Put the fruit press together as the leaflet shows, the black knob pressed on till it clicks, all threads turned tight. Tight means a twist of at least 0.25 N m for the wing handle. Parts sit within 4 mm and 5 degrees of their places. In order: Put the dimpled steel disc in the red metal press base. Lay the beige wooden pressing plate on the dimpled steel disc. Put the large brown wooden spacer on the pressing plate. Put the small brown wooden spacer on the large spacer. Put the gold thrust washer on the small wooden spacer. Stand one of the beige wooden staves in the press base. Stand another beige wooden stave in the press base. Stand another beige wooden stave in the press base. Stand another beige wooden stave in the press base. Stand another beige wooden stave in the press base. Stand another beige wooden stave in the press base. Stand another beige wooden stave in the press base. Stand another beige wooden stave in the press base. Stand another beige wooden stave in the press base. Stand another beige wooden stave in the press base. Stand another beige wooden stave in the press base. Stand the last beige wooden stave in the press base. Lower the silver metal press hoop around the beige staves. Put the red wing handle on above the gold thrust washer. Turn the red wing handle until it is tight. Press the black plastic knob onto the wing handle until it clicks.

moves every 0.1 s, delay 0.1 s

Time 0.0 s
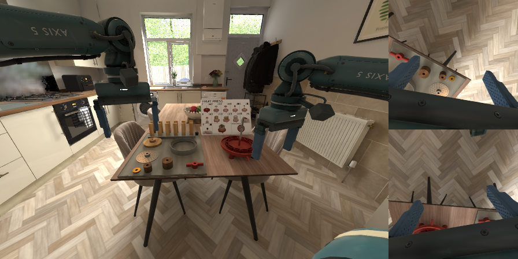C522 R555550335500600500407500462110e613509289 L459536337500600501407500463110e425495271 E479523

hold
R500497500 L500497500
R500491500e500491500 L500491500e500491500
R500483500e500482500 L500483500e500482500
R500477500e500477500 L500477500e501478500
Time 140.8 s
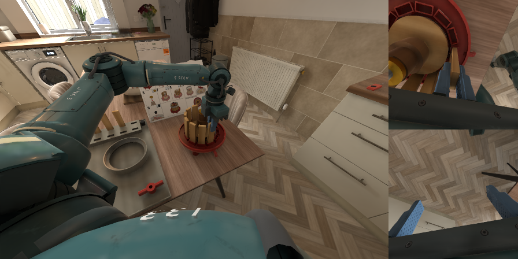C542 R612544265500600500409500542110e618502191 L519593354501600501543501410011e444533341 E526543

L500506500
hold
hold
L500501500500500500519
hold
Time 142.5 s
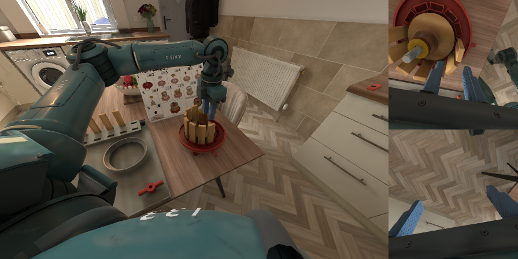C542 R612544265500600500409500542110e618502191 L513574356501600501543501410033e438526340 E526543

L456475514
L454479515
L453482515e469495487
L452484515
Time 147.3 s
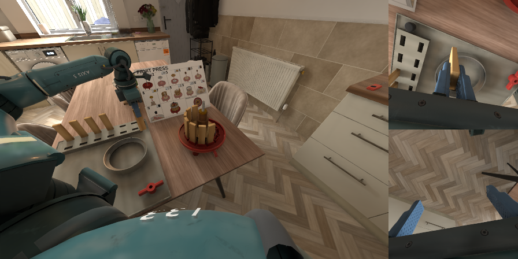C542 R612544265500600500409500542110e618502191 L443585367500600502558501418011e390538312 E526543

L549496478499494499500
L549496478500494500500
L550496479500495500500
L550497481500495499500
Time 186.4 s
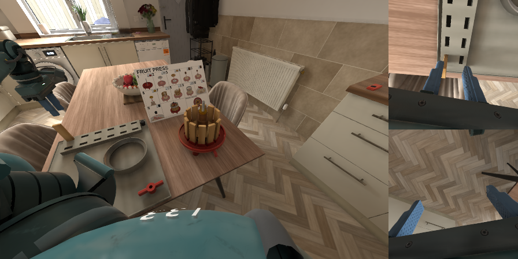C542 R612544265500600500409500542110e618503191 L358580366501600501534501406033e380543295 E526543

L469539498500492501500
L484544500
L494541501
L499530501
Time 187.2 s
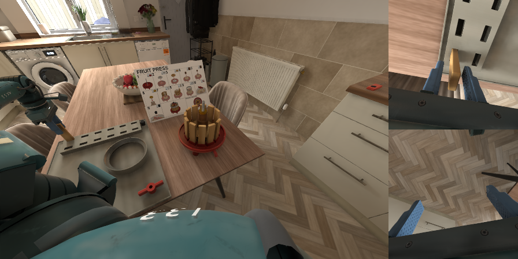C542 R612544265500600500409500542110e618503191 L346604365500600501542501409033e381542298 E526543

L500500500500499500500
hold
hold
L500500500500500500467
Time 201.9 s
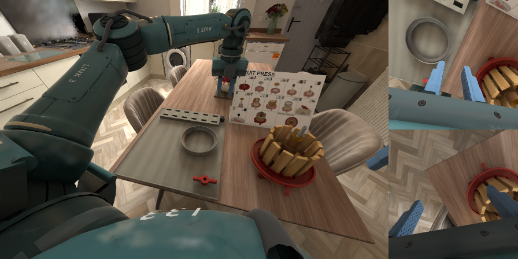C542 R608561287500600500410500543110e631528219 L530563370501600500600499492030e462515337 E526543

B500499511
hold
hold
hold
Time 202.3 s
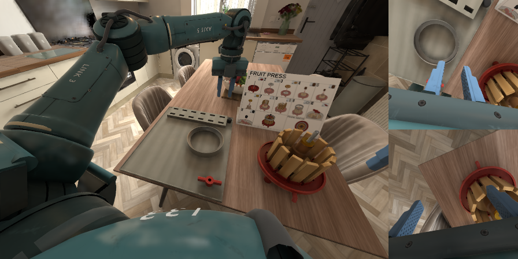C542 R608561287500600500410500543110e631528219 L530563370501600500600499492030e462515337 E526543

hold
L498502500500504500497
L497504500500509500500
L495507500500513500500
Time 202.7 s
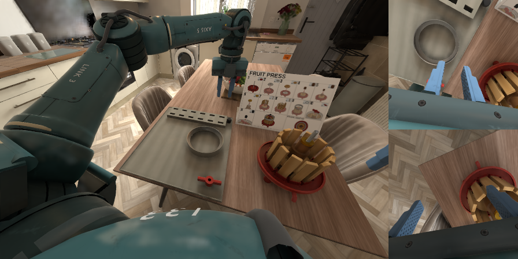C542 R608561287500600500410500543110e631528219 L529563370500600500599500490030e462515337 E526543

L494508500500515500500
L494509500500517500500
L493509500500518500500
L493509500500518500500
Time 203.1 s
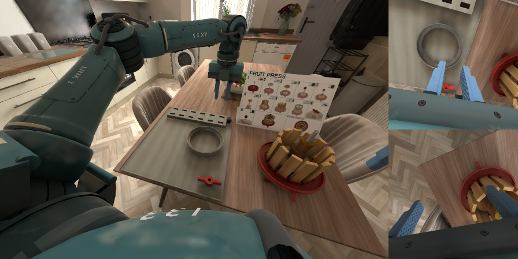C542 R608561287500600500410500543110e631528219 L527567371500600500595500468027e459517338 E526543

L493509500500518500500
L493510500500519500500
L493509500500519500500
L493509500500518500500
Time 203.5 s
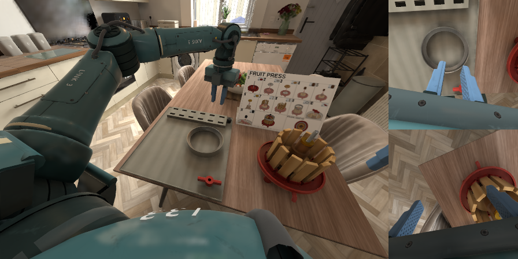C542 R608561287500600500410500543110e631528219 L524571370500600500582500443027e455520339 E526543

L493509500500518500500
L493510500500518500500
L493509500500518500500
L493509500500519500500
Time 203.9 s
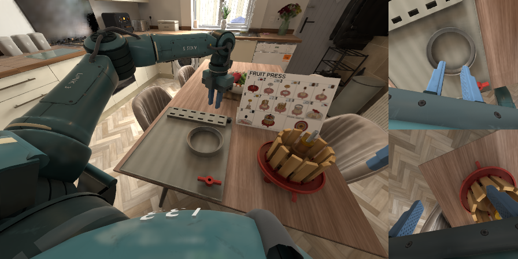C542 R608561287500600500410500543110e631528219 L521575371500600500563500422027e452522340 E526543

L493509500500519500500
L493510500500518500500
L492510500500518500500
L492509500499518500500
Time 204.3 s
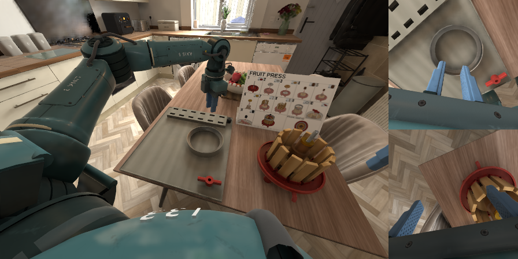C542 R608561287500600500410500543110e631528219 L518579370500600501538500408027e448525340 E526543

L493509500500518500500
L493509500500518500500
L493509499500519500500
L493509500500519500500
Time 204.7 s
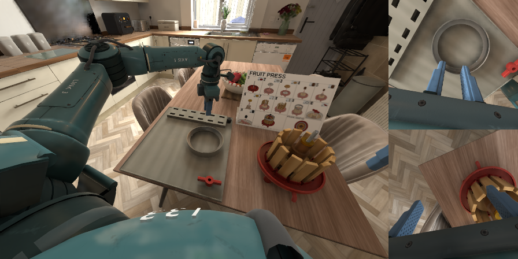C542 R608561287500600500410500543110e631528219 L514583370500600500511500401027e445527341 E526543

L493510500500518500500e494502500
L493510500500518500500
L493509500500518500500
L493509500500518500500
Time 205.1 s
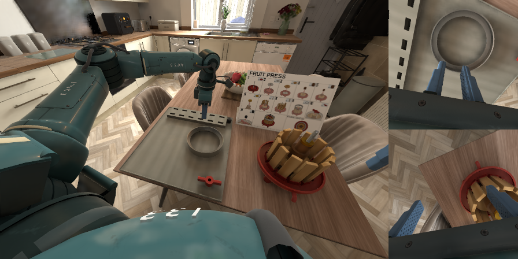C542 R608561287500600500410500543110e631528219 L511587370500600501482501402027e442529340 E526543

R499500501500500500460 L493509500500518500500
R492503508500500500460 L493509500500519500500
R483506516500499500460 L493509500499519500500
R473509526500498500460 L493510500499518500500
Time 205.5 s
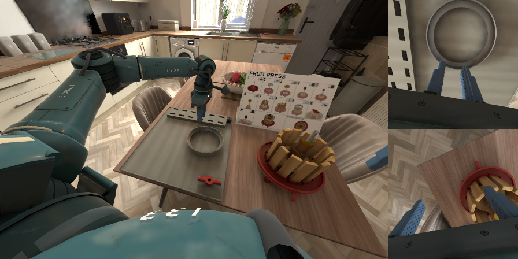C542 R607562288500600500410500543098e631528221 L508591370500600501456501410027e439531341 E526543

R466512533500498500460 L493509500500518499500
R463515536500498500460 L493509500500518500500
R462515536500498500460e486497544 L493510500500518500500
R462516536501498500466e482498545 L493510500500519500500
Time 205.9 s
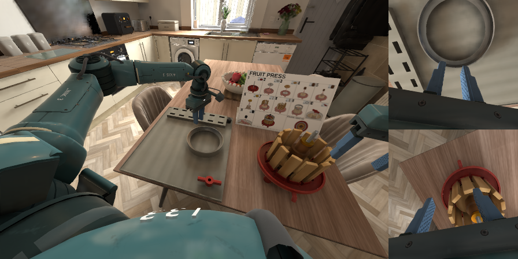C542 R593567302501600499408501540062e628527238 L505595370501600500432501426027e436533340 E526543

R462517537501497500500e480501543 L493509500500519500500
R463519536e477505543 L493509500500518500500
R463520536501498501500e475505540 L493510500500518500500
R463520536501498501500 L493509500500518500500
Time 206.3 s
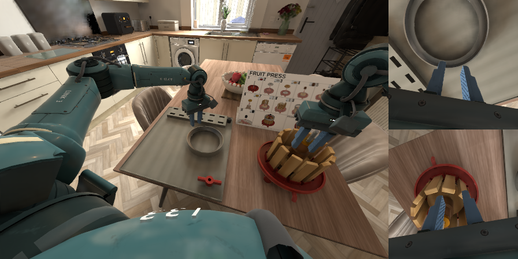C542 R576574318501600499407501537028e619527257 L502599370501600500414501448027e433535340 E526543

R463522536501498500500 L493509500500518500500
R464523536501497500500 L493509500500518500500
R465524535 L493509500500519500500
R465525535501498500500 L493509500500519500500
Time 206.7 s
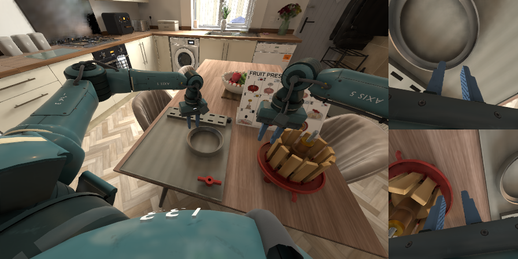C542 R560584333500600500406500534028e605531274 L499604370501600501403501474027e431537339 E526543

R465526535501498500500 L493509500500518500500e496501499
R466528534501497500500 L493510500500518500500
R467529533501497500500 L493509500500518500500
R471532530 L493509499500517500500
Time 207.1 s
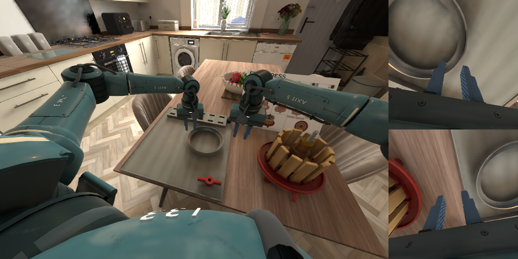C542 R544596348500600500405500531028e586538286 L496608370501600501400501502027e428539339 E526543

R476533526501498500500 L494507500500515500500
R486529516 L496506500500511500500
R494522507501499500500 L497504500500508500500
R500511503 L498502500500505500500
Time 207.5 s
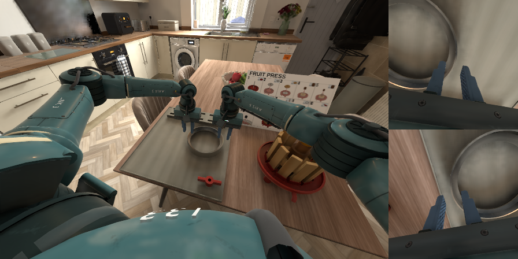C542 R534609358500600499404500528028e567546292 L494611370501600501403501525027e427540338 E526543

R501503501
L500500500
hold
R500500500
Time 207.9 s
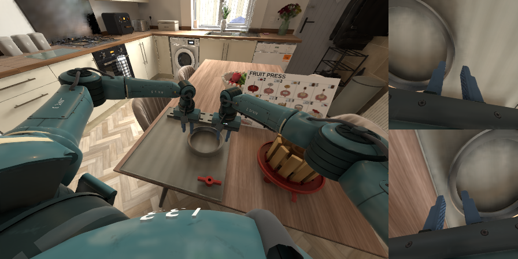C542 R533612359500600500404500528028e566548292 L493612370501600501404501529027e426541338 E526543

hold
R500500501
R499500502 L500500502
L500500503
hold
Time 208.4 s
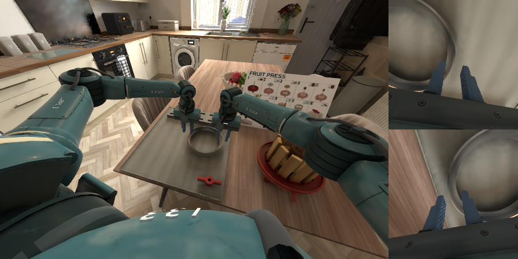C542 R533612359500600500404500528028e565548292 L493612371501600501404501529027e426541338 E526543

hold
hold
R504507500 L500509499
R508515499500499500500 L501517498
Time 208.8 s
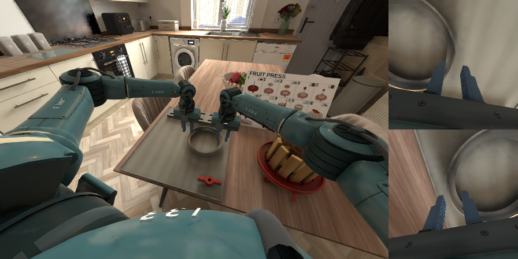C542 R533613359500600500404500528028e565548292 L493612371501600501404501529027e426541338 E526543

R506518499 L501519499
R502515500 L501515500
R499509500 L500509500
hold
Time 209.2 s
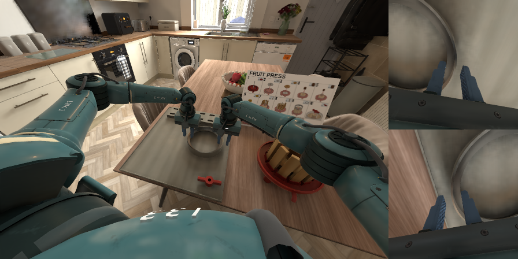C542 R535620359500600500404500527028e565551291 L494619371501600500404501529027e428544338 E526543

R500500500
R500500500500500500472 L499500500499500500473
hold
R500500500 L500500500500500500500
hold
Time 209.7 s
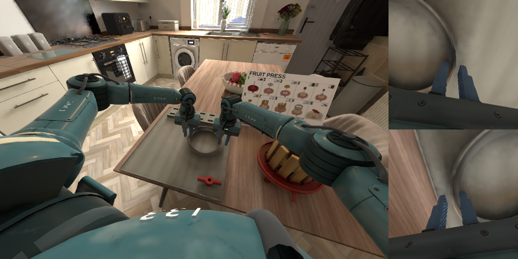C542 R535620359500600500404500527018e565552291 L493620371501600500404501529014e428544338 E526543

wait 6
L501500499
hold
hold
R500489500 L502489499
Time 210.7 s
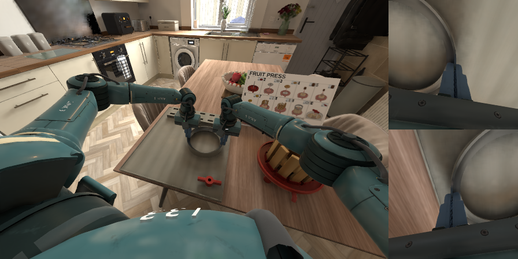C542 R535620359500600500404500527002e565552291 L493620371501600500404501528002e428544338 E526543

R503477499 L504477498
R513467494 L514466493
R525463489 L525461488
R533461486 L533460485e521479505
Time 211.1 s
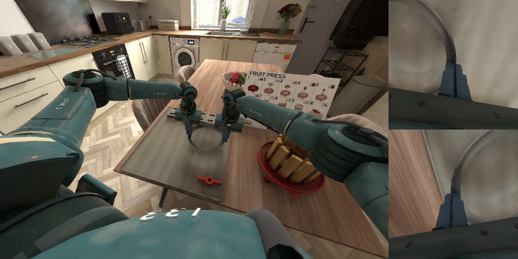C542 R538612358500600500404500527002e571547291 L496612369501600500404501528002e428541338 E526543

R535462484 L536461484e525481505
R535463483499501500500 L536462483e526484504
R535463484 L536463484e525483502
R536463484 L536463484
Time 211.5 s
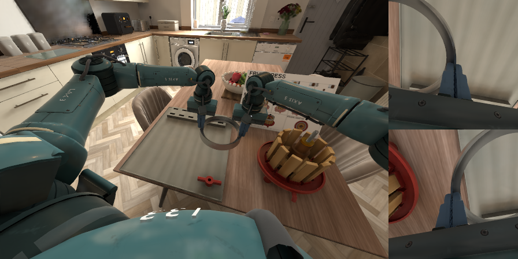C542 R552596351500600501404499527002e588538285 L510595363500600500404500528002e438533340 E526543

R536463484 L536463483
R537462484 L536462483
R537462484499501499500 L537462484501502499500
R536463484 L536463484
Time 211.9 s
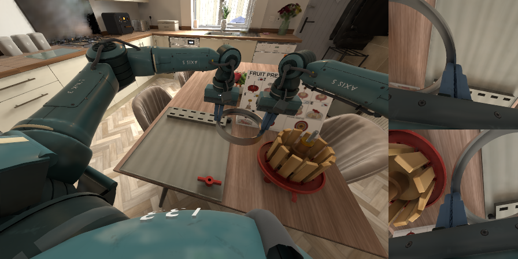C542 R568580344499600501404499527002e601530277 L526579356500600499404500528002e452526340 E526543

R537464484 L536464483
R539466483 L538466482
R541470482 L541470482
R544476481 L543475481
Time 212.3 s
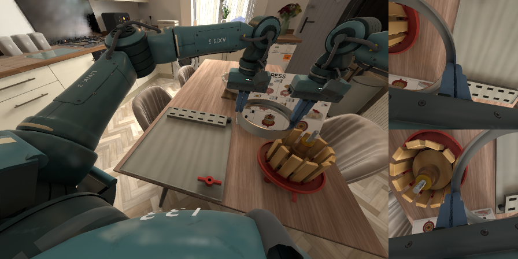C542 R584564337500600501404499527002e609524268 L542564348500600500404500528002e468519337 E526543

R546481480 L545481479
R548488479 L547489478
R547497480 L547497479
R540512483e514505479 L540512482
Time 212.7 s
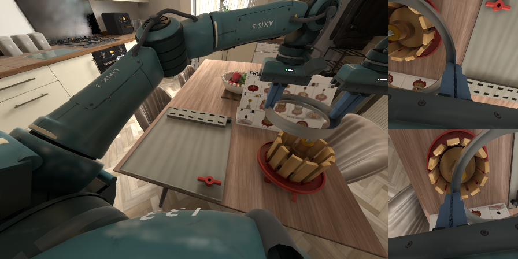C542 R603557329500600501404499527002e617522257 L561557340500600500404500528002e488515328 E526543

R530527487e512510483 L530527486
R517537493 L517537492
R506539498 L506539497
R501532500 L501532499
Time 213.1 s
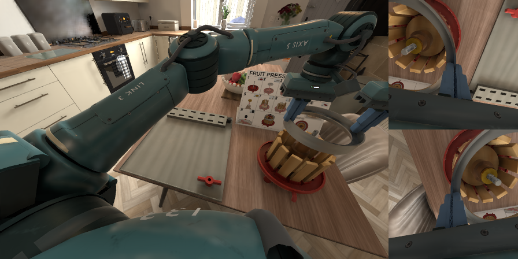C542 R616567323500600501404499527002e623526249 L574567334500600500404500527002e500521321 E526543

R500522500 L500522499
R500511500 L500511499
hold
hold
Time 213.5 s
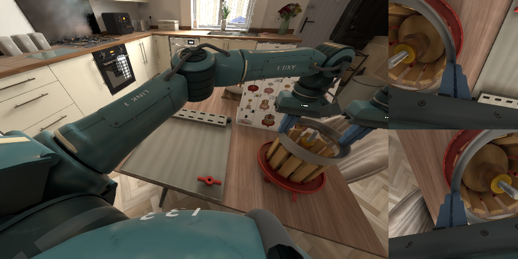C542 R617577323500600501404500527002e624531248 L574577334500600500404500528002e500526323 E526543

hold
R500506501 L501505500
R501511501 L501511500
R501512500 L501513500
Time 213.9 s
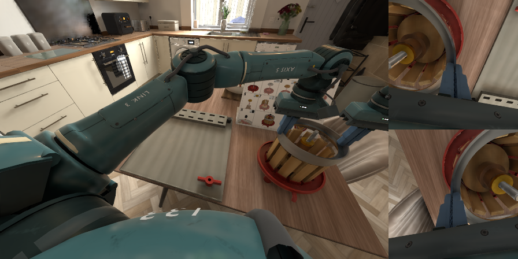C542 R617579323500600501404500527002e624531248 L574579334500600500404500528002e500527323 E526543

R500509500 L500510499
R499505500 L500505499
hold
R500500501
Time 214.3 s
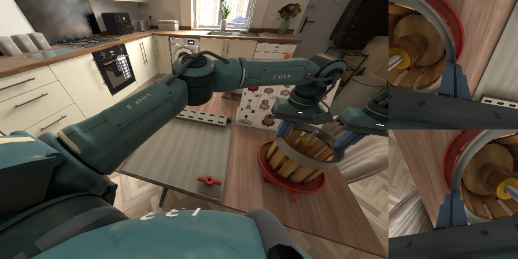C542 R617582323500600501404500527002e625533248 L575582334500600500404500528002e500529324 E526543

R500499501499501500500
hold
R500500501 L500500500
R500504501 L500504500
R500507500 L500507500
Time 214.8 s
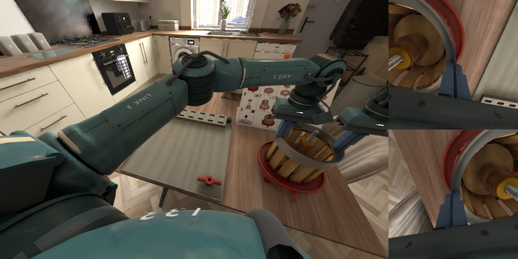C542 R617582323500600501404500527002e624533248 L575582334500600500404500528002e500529323 E526543

R500505500 L500505499
hold
L500501500
hold
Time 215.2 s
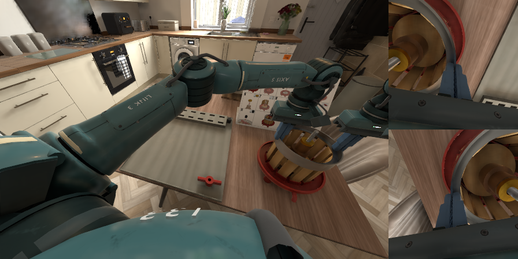C542 R617584323500600500404500527002e625534248 L575584334500600500404500528002e500530324 E526543

R500502501500501500518 L500501500500502500518
hold
hold
hold
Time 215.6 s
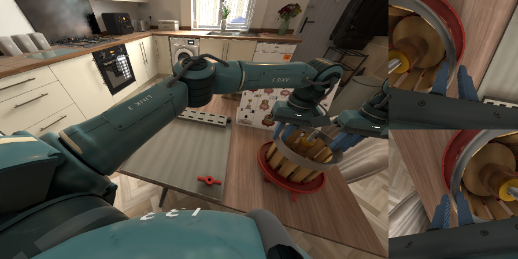C542 R617585323500600500404500527018e624534249 L575584333500600499404501529020e500530324 E526543

R500498499 L500498501
R500488499 L500489501e500490498
R500476499 L500477500
R499462498 L500466500
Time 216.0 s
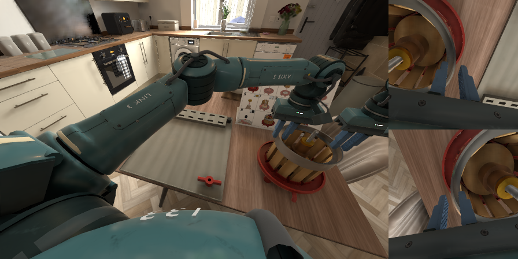C542 R617581323500600500404500528020e624534248 L575581334500600500404500529020e500529323 E526543

R499453495500501500500 L500460500
R498448491500503500500 L500466500
R497447486500504500500 L500477500
R495449481499505500500e498475490 L500489500
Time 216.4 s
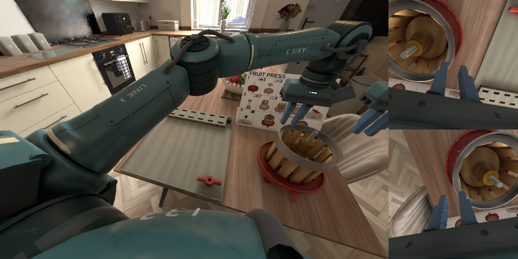C542 R616561320500600501405500530020e624526248 L575567334500600500404500529020e501521321 E526543

R494453476499507500500e498470483
R492463467500508500500e501472471
R491476459500508500500e505480462
R491502457500505501500e509495459
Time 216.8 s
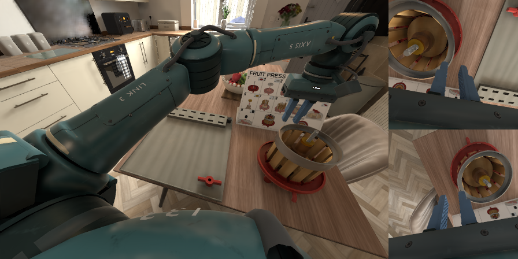C542 R613542307500600501408500540020e624514240 L575565334500600500404500529020e501520320 E526543

R491525460e512511459 L500500500
R492539466e512520466
R493540473e509520473
R495532482
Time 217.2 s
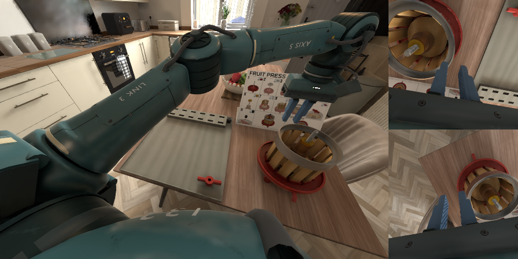C542 R610553291500600501410499543020e628517223 L575565334500600500404500529020e501520320 E526543

R497522489
R499511495
R500504498
hold
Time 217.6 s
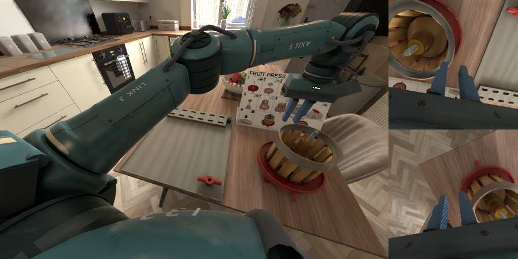C542 R609561287500600501410499543020e630522217 L575565334500600500404500529020e501520320 E526543

hold
B500500499
B499501494
B498504484
B496507472
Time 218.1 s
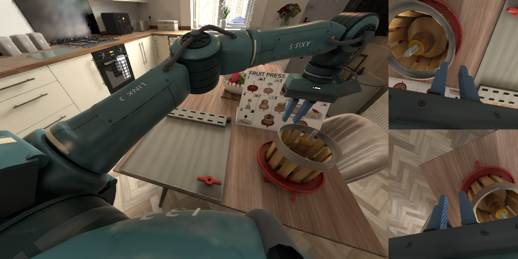C542 R609561287499600501410499543020e630522216 L575565334500600500404500529020e501520320 E526543

B495509461
B494511451
B493513442
B493515435
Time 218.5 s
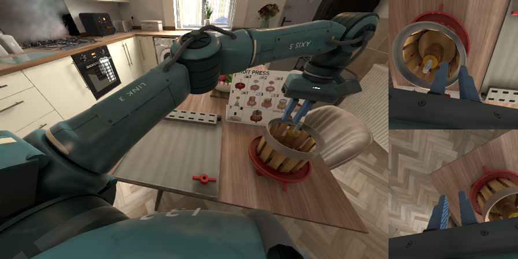C542 R609561287499600501410499543020e630522216 L575565334500600500404500529020e501520320 E526543

B492516429
B492517426
B491518424
B491518423
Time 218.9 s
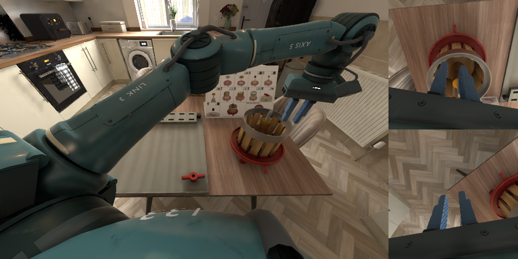C542 R609561287499600501410499543020e630522216 L575565334500600500404500529020e501520320 E526543

B491517425
B492516428
B493515434
B493514440
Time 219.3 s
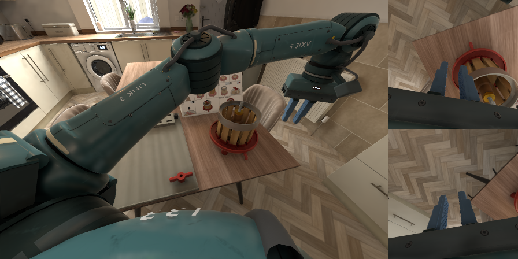C542 R609561287499600501410499543020e630522217 L575565334500600500404500529020e501520320 E526543

B494512449
B495510458
B496507469
B497504480
